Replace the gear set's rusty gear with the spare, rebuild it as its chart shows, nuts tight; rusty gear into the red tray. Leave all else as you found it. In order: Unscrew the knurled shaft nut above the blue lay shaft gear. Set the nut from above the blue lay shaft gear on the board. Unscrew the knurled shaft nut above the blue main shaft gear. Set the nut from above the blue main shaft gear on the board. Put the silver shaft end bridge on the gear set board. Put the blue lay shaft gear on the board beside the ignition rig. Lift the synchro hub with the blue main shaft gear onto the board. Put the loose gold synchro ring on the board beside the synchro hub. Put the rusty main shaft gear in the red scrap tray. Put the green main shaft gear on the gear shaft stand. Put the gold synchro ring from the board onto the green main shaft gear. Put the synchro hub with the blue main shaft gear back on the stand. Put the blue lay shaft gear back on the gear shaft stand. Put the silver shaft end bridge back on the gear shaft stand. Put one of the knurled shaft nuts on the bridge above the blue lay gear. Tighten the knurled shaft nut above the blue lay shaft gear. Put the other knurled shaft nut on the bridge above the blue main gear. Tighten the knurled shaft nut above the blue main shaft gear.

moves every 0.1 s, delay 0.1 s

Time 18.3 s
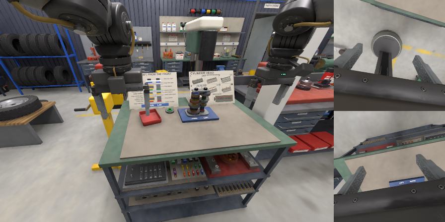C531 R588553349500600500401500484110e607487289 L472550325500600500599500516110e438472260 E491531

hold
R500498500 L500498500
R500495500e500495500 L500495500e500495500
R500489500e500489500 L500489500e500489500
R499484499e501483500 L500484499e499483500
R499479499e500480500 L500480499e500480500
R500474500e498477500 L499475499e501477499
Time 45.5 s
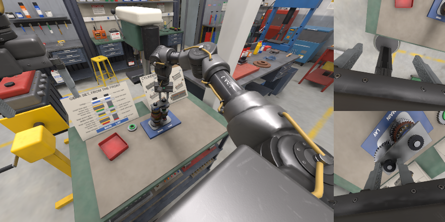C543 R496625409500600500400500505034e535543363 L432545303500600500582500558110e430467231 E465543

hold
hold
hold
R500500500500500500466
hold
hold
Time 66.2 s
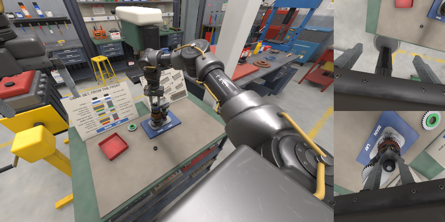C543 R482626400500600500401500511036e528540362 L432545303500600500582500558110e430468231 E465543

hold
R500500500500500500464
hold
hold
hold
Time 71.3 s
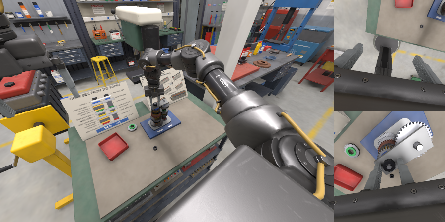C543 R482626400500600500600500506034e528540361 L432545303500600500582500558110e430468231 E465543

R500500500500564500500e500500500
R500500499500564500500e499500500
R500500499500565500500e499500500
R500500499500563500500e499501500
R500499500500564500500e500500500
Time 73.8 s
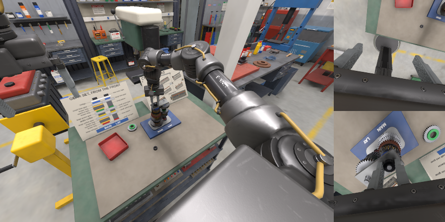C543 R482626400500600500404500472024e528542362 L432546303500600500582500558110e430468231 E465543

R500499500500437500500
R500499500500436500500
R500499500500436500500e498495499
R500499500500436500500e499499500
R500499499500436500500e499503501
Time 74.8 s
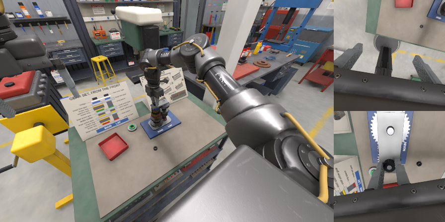C543 R482625400500600500581500442024e527536360 L432546303500600500582500558110e430468231 E465543

R500499499500436500500e499500500
R500499499500436500500e500501500
R500499499500436500500
R500499499500436500500e500500500
R500499499500436500500
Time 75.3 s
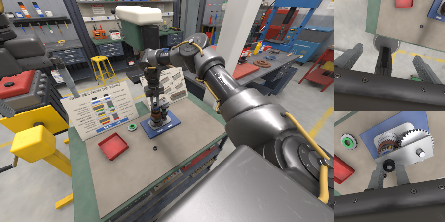C543 R482625400500600500588500548024e527536360 L432545303500600500582500558110e430468231 E465543

R500499499500436500500e501500500
R500499499500436500500e502501500
R500499499500437500500e502503501
R500499499500436500500
R500499499500436500500e501499500
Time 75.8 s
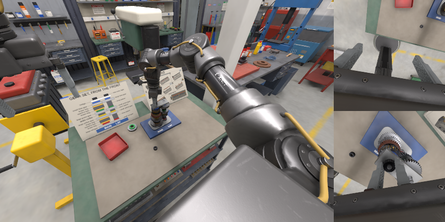C543 R482625399500600500495500600024e527536360 L432545303500600500582500558110e430468231 E465543

R500499499500436500500
R500499500500438500510
R500499500500456500500
R500499500500480500500
hold
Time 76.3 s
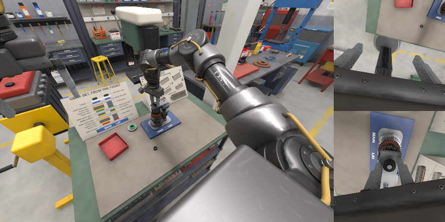C543 R482625400500600500416500554034e526533360 L432546303500600500582500558110e430468231 E465543

R500500500500502500500
R500500500500520500500
R501500500500544500500
R501500500500559500500
R501500500500563500500
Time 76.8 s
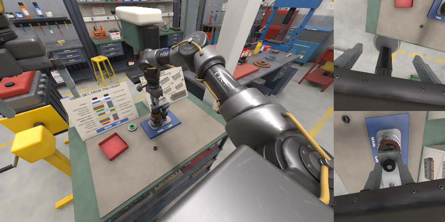C543 R482625400500600500442500582034e526535360 L432546303500600500582500558110e430468231 E465543

R500500500500564500500
R500500500500564500500
R500500499500564500500e500505501
R500500499500564500500e501499500
R500500499500564500500e500499500
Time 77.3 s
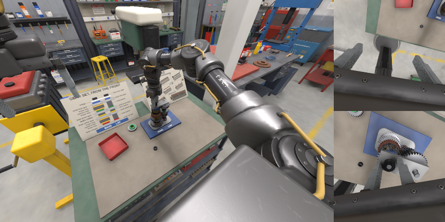C543 R482625399500600500549500587034e528540361 L432545303500600500582500558110e430468231 E465543

R500499500500564500500e500500500
R500500500500564500500e500500500
R500500500500563500500e500499500
R500500500500564500500e500499500
R500499500500563500500
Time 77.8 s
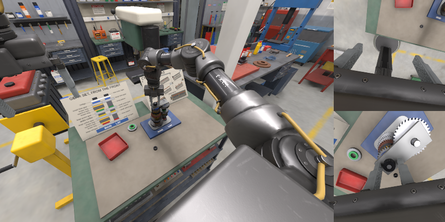C543 R482625400500600500600500494034e528540361 L432545303500600500582500558110e430468231 E465543

R500500500500564500500e499501500
R500500500500564500500e499500500
R500500499500563499500e498498499
R500499499500563500500e499499500
R500500499500563500500e500500500
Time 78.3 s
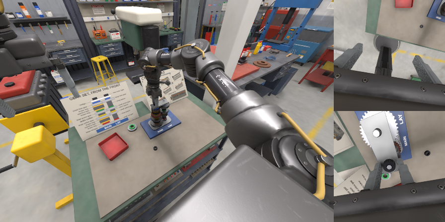C543 R482625400500600500538500407034e528540361 L432545303500600500582500558110e430468231 E465543

R500499500500564500500e500500500
R500500500500564500500e499501500
R500500500500564500500e500500500
R500500500500564500500e501500500
R500500500500563500500e500501500
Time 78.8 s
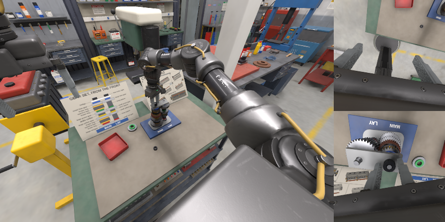C543 R482625400500600500433500426034e528540361 L432546303500600500582500558110e430468231 E465543

R500499500500563500500e500501500
R500500499500562500500
R500500499500544500500
R500501500500520500500
hold
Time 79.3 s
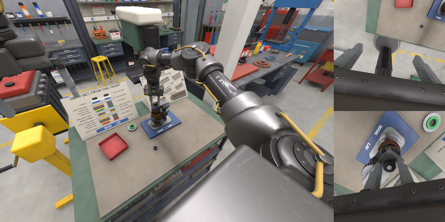C543 R482625399500600500400500510034e528542362 L432545303500600500582500558110e430468231 E465543

hold
hold
R500499499500499500466
hold
hold
hold
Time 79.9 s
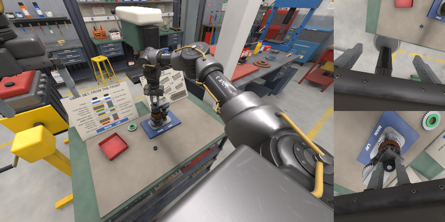C543 R482625399500600500401500511025e528542362 L432545303500600500582500558110e430468231 E465543

R500500500500491500500
R500500500500468500500
R500500500500448500500e500488498
R500500500500438500500
R500500500500436500500
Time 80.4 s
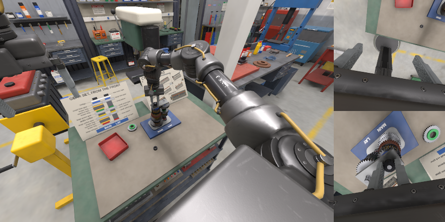C543 R482625400500600500404500472024e527540361 L432545303500600500582500558110e430468231 E465543

R500500500500435500500
R500500500500436500500
R500500500500436500500e499499500
R499500500500436500500
R499500500499436500500e500502500
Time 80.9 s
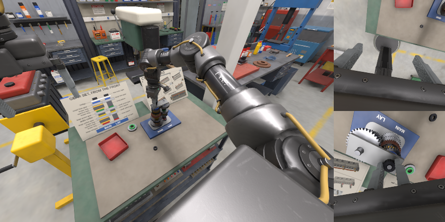C543 R482625400500600500484500401024e527536360 L432546303500600500582500558110e430468231 E465543

R499500499500437500500e500501500
R500500499500438500500e499500500
R500500499500437500500e499500500
R500500499500436500500e500503501
R500500499500436500500e499504501
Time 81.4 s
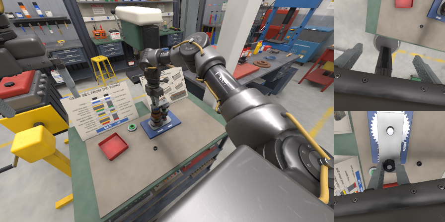C543 R482625400500600500582500442024e527535360 L432545303500600500582500558110e430468231 E465543

R500500499500437500500
R500500499500437500500e500500500
R500500499500436500500
R500500499500436500500e500500500
R500500499500436500500e500502500
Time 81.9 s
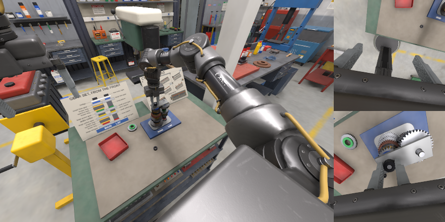C543 R482625400500600500587500548024e527536360 L432546303500600500582500558110e430468231 E465543

R500500499500436500500e501504501
R501500499500437500500
R501500499500437500500e501499500
R501500499500437500500e502503501
R501500499500436500500
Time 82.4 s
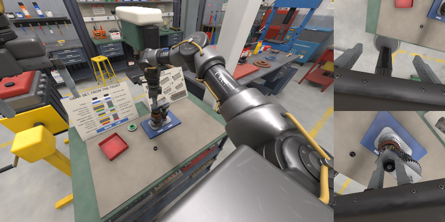C543 R482625400500600500495500600024e527535360 L432546303500600500582500558110e430468231 E465543

R501500500500436500500
R501500500500446500510
R501500500500469500500
R500500500500489500500
hold
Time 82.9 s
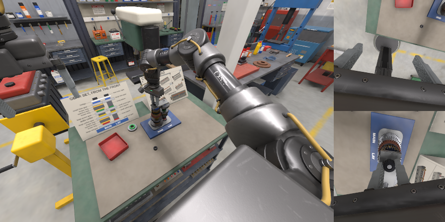C543 R482625400500600500416500554029e526533360 L432546303500600500582500558110e430468231 E465543

R500499500500510500500
R500499500500533500500
R500499500500553500500
R500500500500562500500
R500500500500563500500
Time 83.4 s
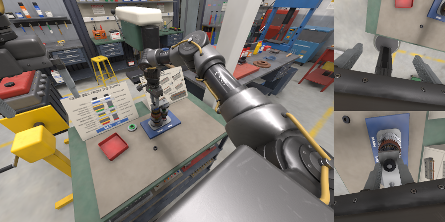C543 R482625400500600500443500582034e526535360 L432546303500600500582500558110e430468231 E465543

R500501500500563500500
R500500500500564500500e502509502
R501500499500564500500e500504501
R500499499500564499500e501501500
R500499500500564500500e499499500
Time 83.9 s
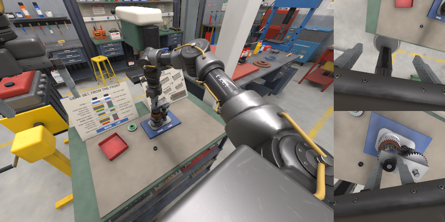C543 R482625399500600500548500588034e528540361 L432545303500600500582500558110e430468231 E465543

R499500500500564500500e500499500
R500500500500564500500e500500500
R500500500500563500500e500501500
R500500500500563500500e500500500
R500499500500564500500e500499500
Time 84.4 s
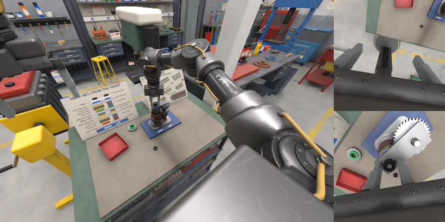C543 R482625400500600500600500494034e528540361 L432545303500600500582500558110e430468231 E465543

R500499499500563500500e499499500
R500500499500563500500e499500500
R500500500500564500500e499500500
R500500500500564500500e499501500
R500500500500563500500e499501500
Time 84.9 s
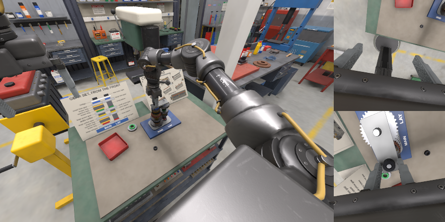C543 R482625400500600500538500407034e528540361 L432546303500600500582500558110e430468231 E465543

R500500500500563500500e500501500
R500500500500564500500e499497499
R501500499499564500500
R500499499499565500500e500501500
R500500500500564500500
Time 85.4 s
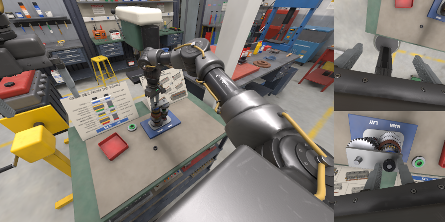C543 R482624400500600500434500425034e528540361 L432545303500600500582500558110e430468231 E465543

R500500500500563500500e500500500
R501501499500555500500
R500499500500532500500
R500500499500511500500
hold
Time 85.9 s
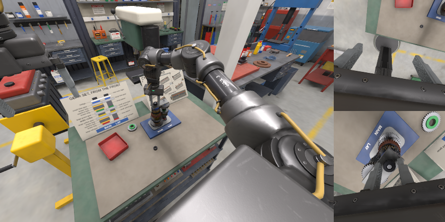C543 R482624400500600500401500510034e528541361 L432545303500600500582500558110e430468231 E465543

hold
R500500500500499500466
hold
R500499500500500500500
hold
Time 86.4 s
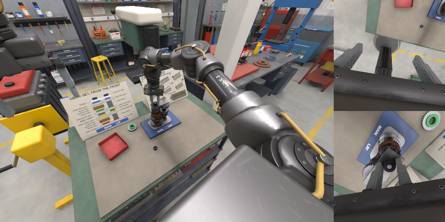C543 R482625400500600500401500511025e528541362 L432545303500600500582500558110e430468231 E465543

R500499500500499500500
R500499500500480500500
R500499500500456500500
R500499500500441500500
R500499500500437500500e499485497
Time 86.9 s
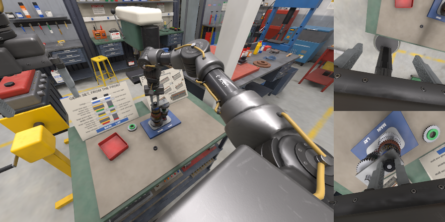C543 R482625400500600500404500472024e528540361 L432545303500600500582500558110e430468231 E465543

R500499500500436500500
R500499500500435500500e499491498
R500499500500436500500e502499500
R500499500500437500500
R500499499500437500500e500500500
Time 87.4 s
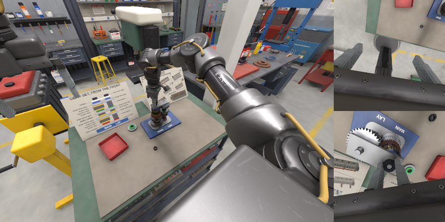C543 R482625400500600500483500401024e527536360 L432546303500600500582500558110e430468231 E465543

R500499499500436500500
R500499499500436500500e500499500
R500499499500435500500e499500500
R500499499500437500500e501503501
R500499499500437500500e500500500
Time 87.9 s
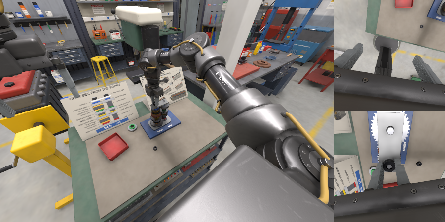C543 R482625400500600500582500443024e527535360 L432545303500600500582500558110e430468231 E465543

R500499499500437500500e500500500
R500499499500436500500e500500500
R500499499500437500500e500500500
R500499499500437500500e500500500
R500499499500437500500e501500500
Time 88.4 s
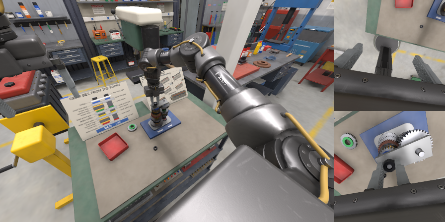C543 R482625400500600500588500548024e527535360 L432545303500600500582500558110e430468231 E465543

R500499499500435500500e500499500
R500499499500435500500e500500500
R500499499500437500500e501501500
R500499499500437500500e501500500
R500499499500437500500
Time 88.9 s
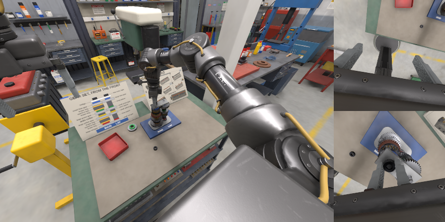C543 R482624399500600500495500600024e527535360 L432545303500600500582500558110e430468231 E465543

R500499499500436500500e500496499
R500499500500438500510
R500499500500457500500
R500499500500479500500
R501500499
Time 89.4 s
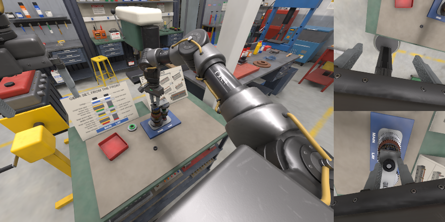C543 R482624400500600500416500554034e526533360 L432545303500600500582500558110e430468231 E465543

R500500500500502500500
R500500500500519500500
R500500500500540500500
R500500500500554500500
R500500500500558500500
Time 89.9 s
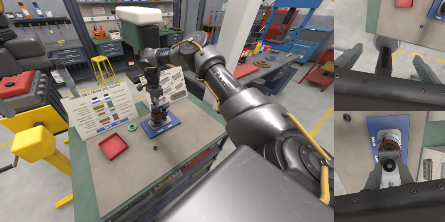C543 R482624400500600500439500579034e527534360 L432545303500600500582500558110e430468231 E465543

R500500500500558500500
R501500499500559500500
R500500499500559500500e503507502
R500500500500558500500e500500500
R500500500500558500500e498496499
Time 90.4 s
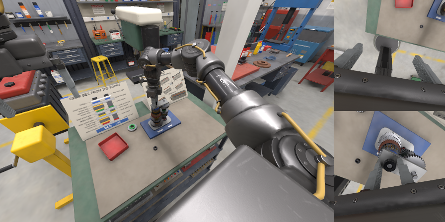C543 R482625399500600500536500593034e528540361 L432546303500600500582500558110e430468231 E465543

R500499500500558500500
R500499500500558500500e499500500
R501500500500559500500e500499500
R500500500500559500500e501499500
R500500499500557500500e500499500
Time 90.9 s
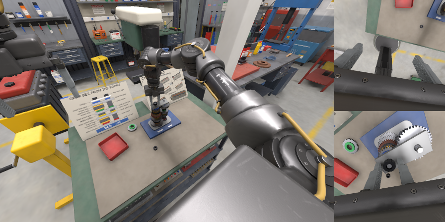C543 R482624400500600500598500517034e528539361 L432545303500600500582500558110e430468231 E465543

R500500499500540500500
R500499500500517500500
hold
R500500500
hold
R500500500500500500466
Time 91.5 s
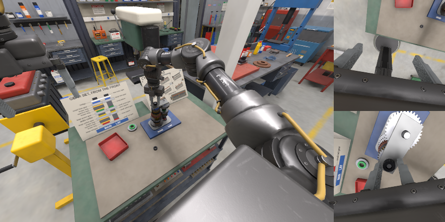C543 R482624400500600500596500472034e528539361 L432546303500600500582500558110e430468231 E465543

hold
hold
hold
R500500499500491500500
R500499499500471500500
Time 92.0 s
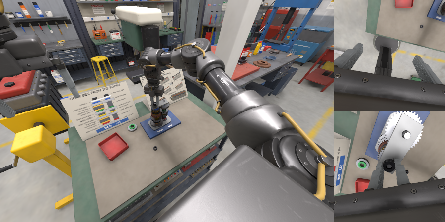C543 R482624400500600500596500472024e528539361 L432546303500600500582500558110e430468231 E465543

R500499499500452500500
R500499499500444500500
R500499499500442500500
R500499499500441500500e498493498
R500498499500441500500e498497499
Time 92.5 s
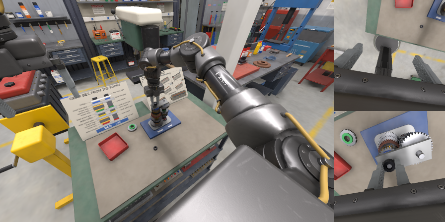C543 R482624400500600500584500555024e527536360 L432546303500600500582500558110e430468231 E465543

R500498499500442500500e500500500
R500498500500443500500e501501500
R500498500500442500500e500501500
R500498500500441500500e500501500
R500497500500442500500e501500500
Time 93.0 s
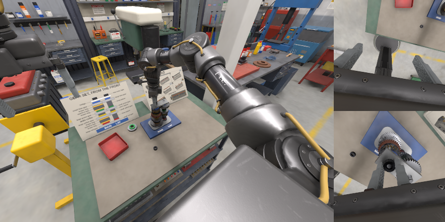C543 R482624400500600500496500600024e527535360 L432545303500600500582500558110e430468231 E465543

R500497500500443500500
R500497500500442500500
R500497499500450500500
R500499499500471500500
hold
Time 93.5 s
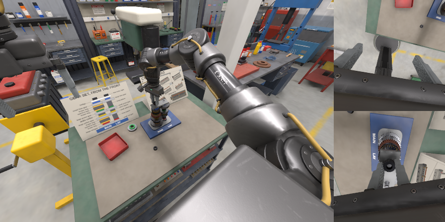C543 R482623400500600500417500556024e526533360 L432546303500600500582500558110e430468231 E465543

hold
R500490500500501500500
R501480499500504500500
R502474494500511500500
R504476487500518500500
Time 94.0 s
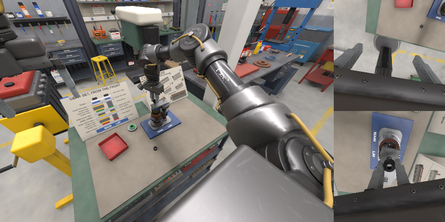C543 R482619399500600500417500556024e526530358 L432546303500600500582500558110e430468231 E465543

R508486473500526500500
R513498460500533500500
R516507448500541500500
R518511443499549500500
R517520445499554500500
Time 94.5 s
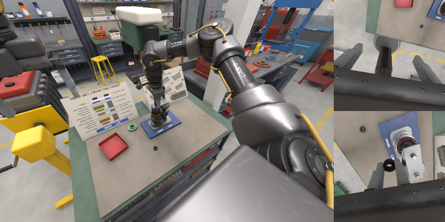C543 R488615381500600501460499592024e540526360 L432546303500600500582500558110e430468231 E465543

R515529451499556500500
R511540459499556500500e511529507
R509549465499557500500e503532506
R509555468500558500500e500539506
R510556469500558500500e500544505
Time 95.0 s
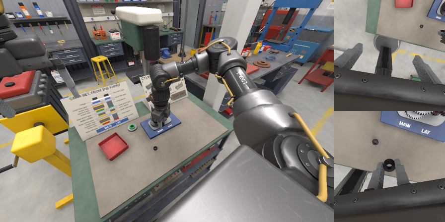C543 R494634360500600500555500584024e550538364 L432545303500600500582500558110e430468231 E465543

R510557468500556500500e497547503
R509558468500555500500e495548500
R507560474500550500500e495548498
R505557483500543501500e497543496
R503548492500531500500e497537495
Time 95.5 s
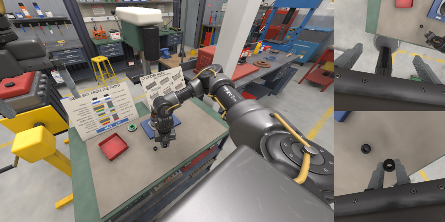C543 R499664345500600500600500506024e548562365 L432546303500600500582500558110e430467231 E465543

R501533497501520500500e498525496
R500521499
R500513500500503501500
R500506500
R500502500500500500500
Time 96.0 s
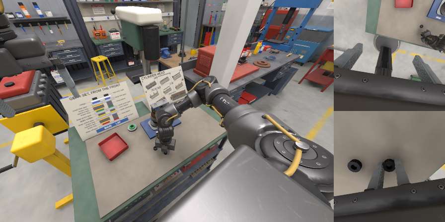C543 R499678344500600500598500480024e547575363 L432545303500600500582500558110e430468231 E465543

hold
hold
R500501499500500500516
hold
hold
